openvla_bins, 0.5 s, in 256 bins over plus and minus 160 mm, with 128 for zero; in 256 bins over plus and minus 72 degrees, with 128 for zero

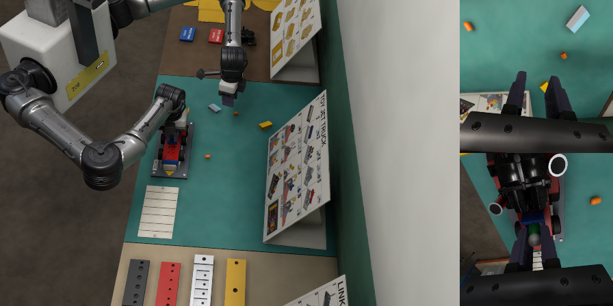R -188 -59 1698, -5 62 78, 100 6 2, 15. L 0 -183 1754, -5 63 78, 32 -73 61, 30. Base. Camera 2194, 5 -63 -78

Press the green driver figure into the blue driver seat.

127 134 135 128 128 128 18 128 128 128 128 128 128 81 128 128 128
